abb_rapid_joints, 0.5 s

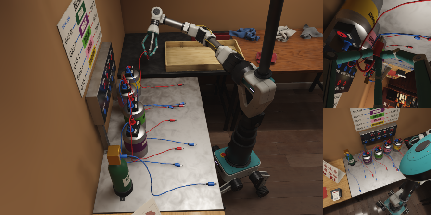R joints 129 94 -103 61 -52 98 17, 484 -598 276, 44 60 -66, -77 64 7, 10, tips 0 -15 199, 8 8 197, -4 6 196. Torso joints 242. Base. Camera 848 792 1181, -22 -68 -70, -94 33 -2
MoveAbsJ [128.7,93.8,-103.2,60.8,-51.8,97.6,16.9], vmax, fine, tool0;
g_MoveTo 9.8;
Set_thumb [0.0,-15.3,198.6];
Set_index [7.6,8.4,197.4];
Set_middle [-4.2,5.9,196.2];
Set_torso [242.4];
Set_base [0.0,0.0,0.0];

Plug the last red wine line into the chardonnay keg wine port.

MoveAbsJ [117.1,75.6,-110.7,38.8,-27.7,90.7,5.8], vmax, fine, tool0;
g_MoveTo 0.2;
Set_thumb [0.0,5.1,191.3];
Set_index [-9.8,-5.5,189.1];
Set_middle [9.3,-5.5,188.7];
Set_torso [241.5];
Set_base [0.2,0.1,0.0];
